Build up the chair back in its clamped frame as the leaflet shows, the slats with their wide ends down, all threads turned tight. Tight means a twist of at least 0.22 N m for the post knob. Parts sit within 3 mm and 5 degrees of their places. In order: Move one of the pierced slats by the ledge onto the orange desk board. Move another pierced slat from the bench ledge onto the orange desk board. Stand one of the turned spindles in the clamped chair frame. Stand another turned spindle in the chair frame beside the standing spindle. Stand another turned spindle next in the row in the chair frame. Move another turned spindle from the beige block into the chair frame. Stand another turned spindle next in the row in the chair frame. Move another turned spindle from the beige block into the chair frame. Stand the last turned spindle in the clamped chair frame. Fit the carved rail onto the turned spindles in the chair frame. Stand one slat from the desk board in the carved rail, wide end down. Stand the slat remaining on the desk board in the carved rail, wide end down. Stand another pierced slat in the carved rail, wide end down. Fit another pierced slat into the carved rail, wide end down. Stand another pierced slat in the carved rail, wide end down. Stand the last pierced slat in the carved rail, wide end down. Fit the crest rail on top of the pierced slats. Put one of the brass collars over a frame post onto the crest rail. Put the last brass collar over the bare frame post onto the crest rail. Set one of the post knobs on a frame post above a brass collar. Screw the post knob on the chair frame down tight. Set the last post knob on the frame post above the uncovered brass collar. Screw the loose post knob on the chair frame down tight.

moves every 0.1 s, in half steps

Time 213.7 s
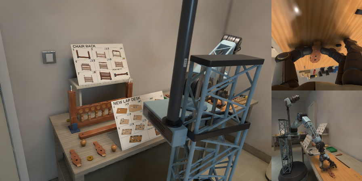C520 R701678653516593533439483577023t500475658i530595676m500521661r470595677e653527560

R500464500t500494500i500517491m500508500r500517491
R500468500492502497500t500496500i500519489r500521487
R501482504486502493500i500516489r500518487
R499494508482502491500i500513490r500514489
R502498505484504492500i500511492r500509492
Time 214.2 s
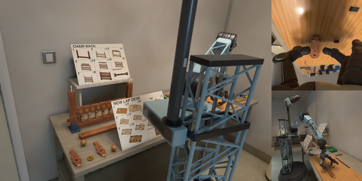C520 R701672654520595525440492579036t500469657i530617663m500529661r470619662e646524565

R503498503489502494500r500506495
Ri500504497
hold
hold
hold
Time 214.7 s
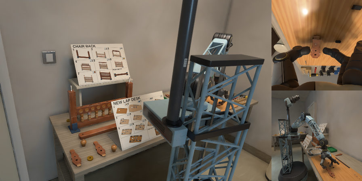C520 R701672654523595521440497580037t500469658i530624657m500529661r470625657e642525568

hold
R500518500
R500534500
R501538498500502500500
R501528498501502498500
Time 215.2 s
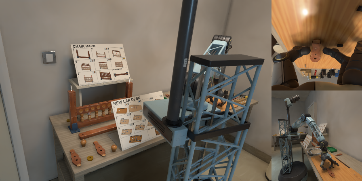C520 R701678654523595520441497580037t500469658i530625657m500529661r470625657e643529570

R500514500
hold
R500500500
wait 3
R500502500
R500504500
R500506500
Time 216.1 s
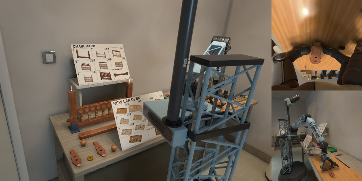C520 R701680654524595521441497581036t500469657i530625657m500529660r470625657e642531571

R500500500
Rt500500501i500501499
Ri500499500
Ri500499500
Ri500499500
Rt500500501i500501500
